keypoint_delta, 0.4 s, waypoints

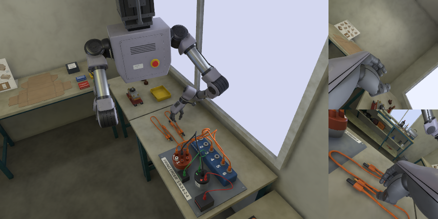R 31 1076 1181, 0 100 1, -90 1 -43, 23, tips 15 28 125, 22 66 125, 5 66 126, -11 40 66, -27 38 60. L -453 830 1303, 47 7 88, 87 11 -48, 29, tips 14 -25 124, 22 -69 125, 5 -69 125, -11 -40 66, -27 -38 59. Base. Camera 1983, -4 64 77, 100 6 0

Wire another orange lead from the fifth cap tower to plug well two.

R526554478507500475505500480t500500500i500499500m500500500r500500499l500500500 L500500500496500502504501498t500499500i500500500r500500499l500500499 B500500500
